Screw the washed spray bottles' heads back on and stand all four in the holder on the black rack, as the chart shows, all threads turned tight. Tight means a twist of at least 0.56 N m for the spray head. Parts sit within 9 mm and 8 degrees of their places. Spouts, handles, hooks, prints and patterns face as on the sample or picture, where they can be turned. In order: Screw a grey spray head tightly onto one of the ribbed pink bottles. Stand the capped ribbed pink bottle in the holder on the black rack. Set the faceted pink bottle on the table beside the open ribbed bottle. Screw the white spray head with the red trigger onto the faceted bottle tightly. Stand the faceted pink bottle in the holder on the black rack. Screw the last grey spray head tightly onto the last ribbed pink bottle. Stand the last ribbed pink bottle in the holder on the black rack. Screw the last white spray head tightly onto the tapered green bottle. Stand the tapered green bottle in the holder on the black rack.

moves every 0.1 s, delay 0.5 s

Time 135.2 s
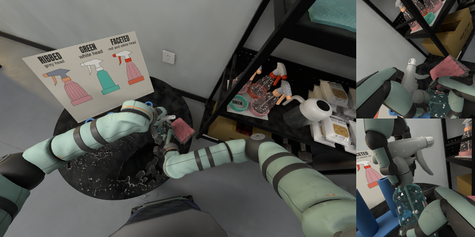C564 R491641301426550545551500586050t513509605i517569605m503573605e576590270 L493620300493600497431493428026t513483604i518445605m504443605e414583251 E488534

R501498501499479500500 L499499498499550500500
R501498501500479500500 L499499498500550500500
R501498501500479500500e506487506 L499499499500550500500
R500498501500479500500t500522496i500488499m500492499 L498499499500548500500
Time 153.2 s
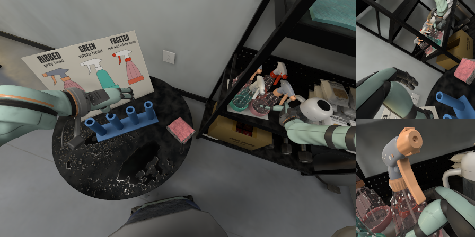C564 R618617331448550569580500560066t513501605i518578606m503582605e628534250 L465588300508594533423527442055t513494604i518427605m503427606e381562234 E488534

hold
R500495499
R500492499
R500490499
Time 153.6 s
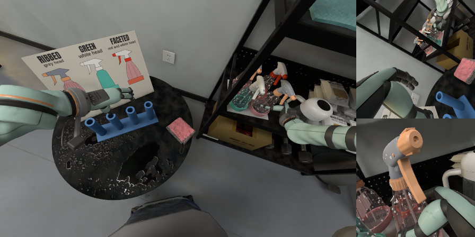C564 R618617331448550569580500560063t513503605i518577606m503581605e628534250 L465588300508594532423527442055t513494604i518427605m503427606e381562234 E488534

R500490499
R499493499
hold
Rt502539492i500473497
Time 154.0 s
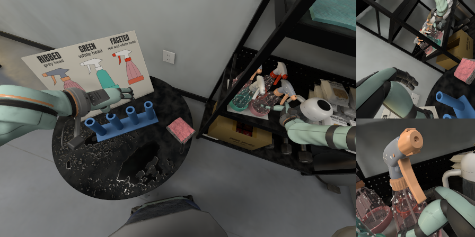C564 R618616331448550569580500560063t513503605i517577606m503581605e628533249 L465588300508594532423527442055t513494604i518427605m503427606e381562234 E488534

hold
hold
hold
hold
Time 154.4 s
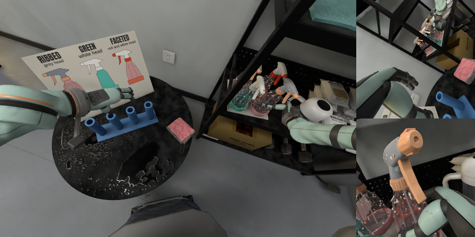C564 R618614331448550569580500560063t513503605i517577606m503581605e628532248 L465588300508594533423527442055t513494604i518427605m503427606e381562234 E488534

R499497499
hold
hold
hold
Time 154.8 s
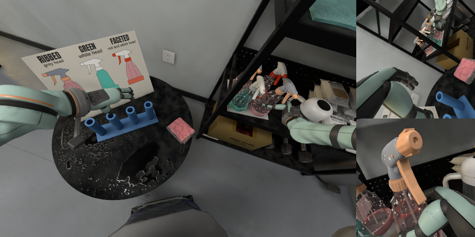C564 R618614331448550569580500560063t511503605i518576606m503581605e628532248 L465588300508594532423527442055t513494604i518427605m503427606e381562234 E488534

R500498499501506501500
R499499499501512502500
R499500498500514502500
R499501498500513502500
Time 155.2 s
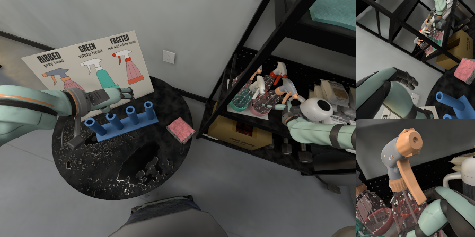C564 R618614331448550569580500560063t511503605i518576606m503581605e628532248 L465588300508594532423527442055t513494604i518427605m503427606e381562234 E488534

R499504498501510501500
R499506499501505500500t503530497i499480499m501488499
R500503499500502500500t501510500i499493500m500496500
R500499499t500499500i500501500m500501500
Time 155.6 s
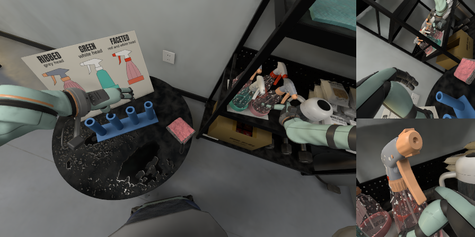C564 R618615331457548576588502548063t511503605i518576606m503581605e628533249 L465588300508594532423527442055t513494604i518427605m503427606e381562234 E488534

Ri500501500
Rt499500500i500501500m500502500
Rt500500501i500501500m500502500
Rt500496500i500505500m500505500
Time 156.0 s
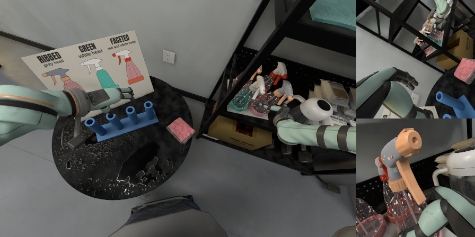C564 R618617331464547580592502540064t512502605i518576606m503581605e627535251 L465588300508594532423527442055t513494604i518427605m503427606e381562234 E488534

Rt501489498i499512498m500511498
Rt501487496i499512496m500510497
Rt501492498i499506498m500505499
Rt501498499m500499500
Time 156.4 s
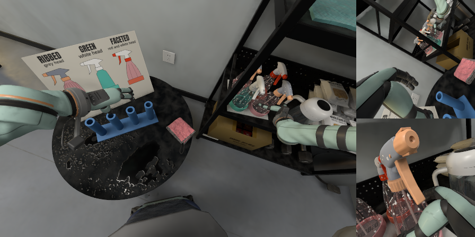C564 R618617331464548580592502539071t511498605i519580606m503584605e627536251 L465588300509594532423527442055t513494604i518427605m503427606e381562234 E488534

hold
hold
hold
R501502496
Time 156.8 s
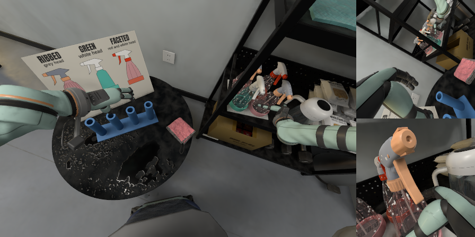C564 R618617331464548580592502539081t512486602i518592603m503594603e627536251 L465588300509594532423527442055t513494604i518427605m503427606e381562234 E488534

R503505491
R506503484
R508499477
R507497471
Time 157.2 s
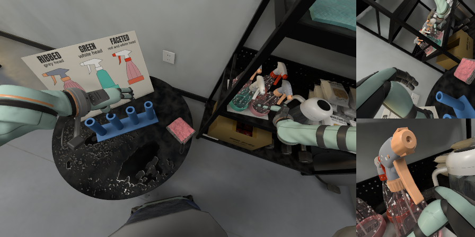C564 R618617331464548580592502539081t513487602i518592603m503592604e627536251 L465588300508594532423527442055t513494604i518427605m503427606e381562234 E488534

R503496467500501500500
R497494460500503500500
R490492454500504500500
R488491453500504500500
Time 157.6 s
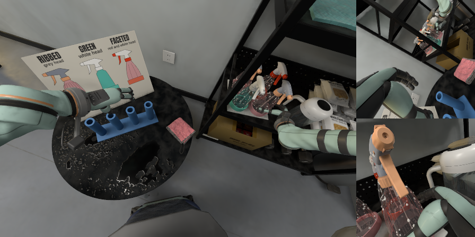C564 R620619326464548580592502539081t513487602i518592603m503592604e627536250 L465588300509594532423527442055t513494604i518427605m503427606e381562234 E488534

R489491457500503500500
R491493467501502500500
R493495477501502500500
R496497488
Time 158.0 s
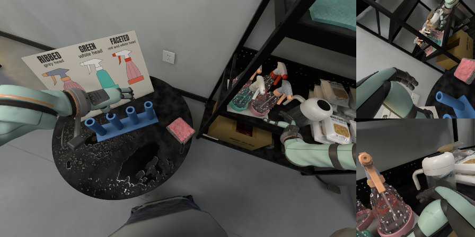C564 R620617307468548582593502536081t513487602i518592603m503592604e630530244 L465588300509594532423527442055t513494604i518427605m503427606e381562234 E488534

hold
hold
hold
hold
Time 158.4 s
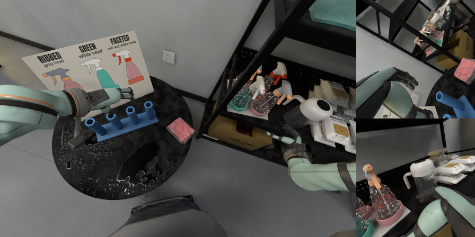C564 R616615292471547583595502531081t513487602i518592603m503592604e630528242 L465588300509594532423527442055t513494604i518427605m503427606e381562234 E488534

R499499499
hold
hold
hold
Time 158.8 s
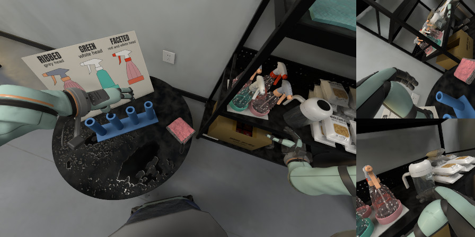C564 R616615292471547583595502531081t513487602i518592603m503592604e630528242 L465588300509594532423527442055t513494604i518427605m503427606e381562234 E488534

hold
hold
hold
hold
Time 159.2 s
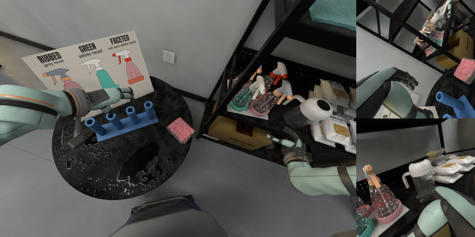C564 R616615292471547583595502531081t513487602i518592603m503592604e630528242 L465588300509594532423527442055t513494604i518427605m503427606e381562234 E488534

hold
hold
hold
hold
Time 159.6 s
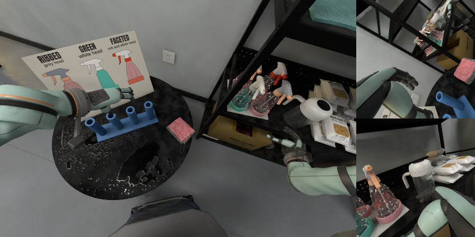C564 R616615292471547583595502531081t513487602i518592603m503592604e630528242 L465588300509594532423527442055t513494604i518427605m503427606e381562234 E488534

hold
hold
hold
hold
